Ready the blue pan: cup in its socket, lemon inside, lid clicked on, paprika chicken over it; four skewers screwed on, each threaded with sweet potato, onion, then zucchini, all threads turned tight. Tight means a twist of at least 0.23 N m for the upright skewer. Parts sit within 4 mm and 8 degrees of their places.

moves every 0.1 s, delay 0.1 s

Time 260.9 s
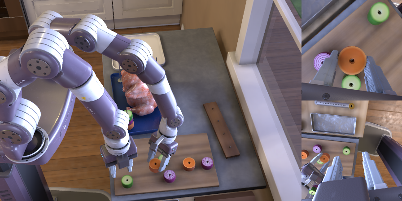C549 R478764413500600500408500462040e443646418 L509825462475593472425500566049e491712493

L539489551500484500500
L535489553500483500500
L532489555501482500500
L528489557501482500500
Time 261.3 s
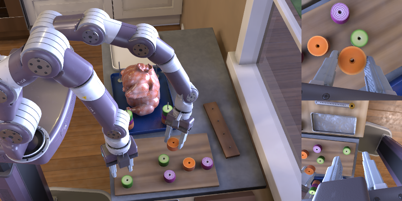C549 R478764414500600500408500462040e443646418 L526821484482592466412500547049e495712510

L525489559500481500500
L520489560500481500500
L515488561501480500500
L510487562501480500500
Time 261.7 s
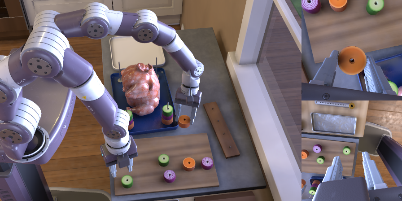C549 R478764414500600500408500462040e443646418 L536816509492592463402500520049e495710528

L503486563501480500500
L496486563501480500500
L490486562500480500500
L482486560500481500500
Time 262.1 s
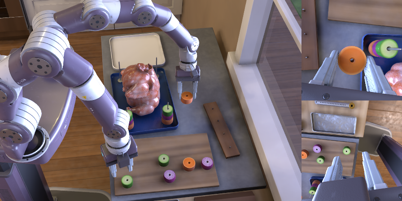C549 R478764414500600500408500462040e443646418 L537811536503593462400500491049e490705545

L475485558501482500500
L469486554501482500500
L463487551501482500500
L457489547500484500500
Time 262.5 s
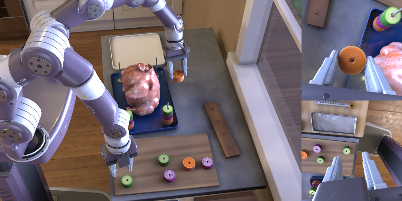C549 R478764414500600500408500462040e443646418 L526805561514592465407500464049e480696560

L453490543500485501500
L452492539500486501500
L454494534501488501500
L461497526501492501500
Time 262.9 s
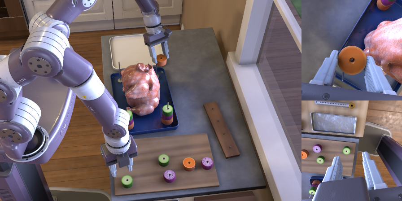C549 R478764414500600500408500462040e443646418 L507802579522592468417500444049e467690571

L471498517500495501500
L482499510500497500500
hold
hold
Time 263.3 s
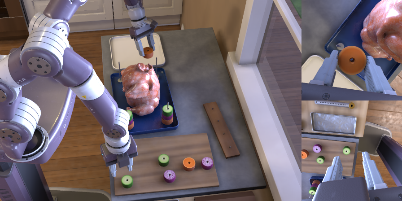C549 R478764414500600500408500462040e443646418 L497801586524592470422500438049e461689575

hold
hold
hold
L498498498
hold
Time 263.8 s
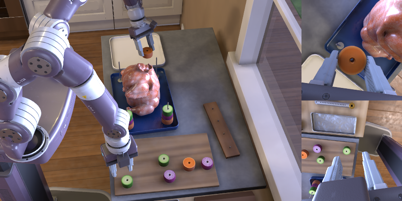C549 R478764414500600500408500462040e443646418 L497802586523592470421500438049e461688575

L499498498
hold
hold
L510499500
